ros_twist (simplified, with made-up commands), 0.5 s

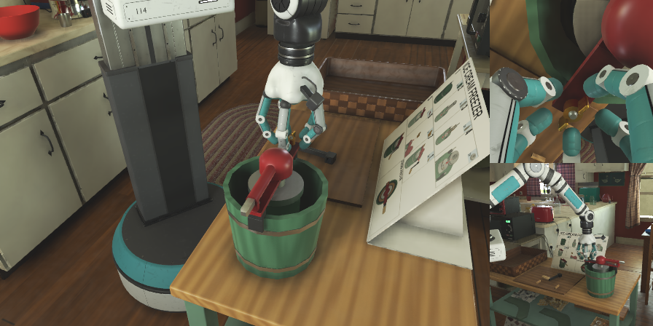R 648 72 212, 0 -1 -100, -95 -32 0, 43, tips 0 -26 146, 29 -9 145, 18 25 147, -18 26 146, -25 -8 146. Camera 1132 -288 572, -73 38 -57, 49 87 -4

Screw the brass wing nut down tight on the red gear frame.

twist: {linear: {x: -0.009, y: -0.002, z: -0.001}, angular: {x: 0.00, y: 0.01, z: 1.06}}
gripper: {position: 0.046}
thumb: {thumb_x: 0.000, thumb_y: 0.000, thumb_z: 0.000}
index: {index_x: -0.015, index_y: 0.002, index_z: 0.005}
middle: {middle_x: -0.004, middle_y: -0.006, middle_z: 0.000}
ring: {ring_x: 0.004, ring_y: -0.005, ring_z: 0.000}
little: {little_x: 0.000, little_y: 0.000, little_z: 0.000}
